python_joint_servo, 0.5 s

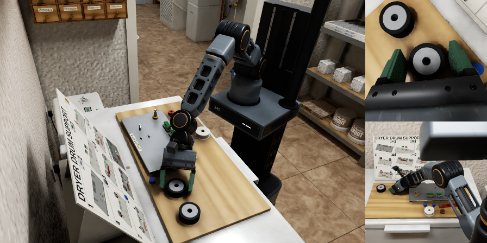R joints -15 47 85 89 21 72, 676 230 36, 57 52 -64, 67 -74 0, 71. Torso joints 458. Camera 1056 629 657, -57 -58 -58, -74 67 6
arm.servo_j([-0.256, 0.825, 1.492, 1.557, 0.364, 1.265])
arm.gripper.move(0.071)
torso.move(0.458)

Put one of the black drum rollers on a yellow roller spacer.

arm.gripper.move(0.047)
